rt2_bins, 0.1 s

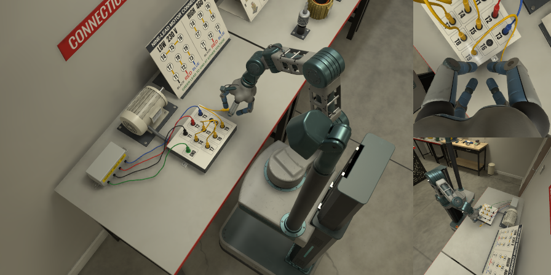R 367 -125 114, 20 31 -93, 20 -94 -27, 35, tips 0 -27 157, 27 0 157, 0 27 158, -28 0 158. Base. Camera -76 613 1539, 29 -36 -89, -83 -55 -5

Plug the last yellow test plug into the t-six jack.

0 137 121 123 116 146 138 198 128 128 128 128 128 128 128 128 128 128 128 128 128 128 128
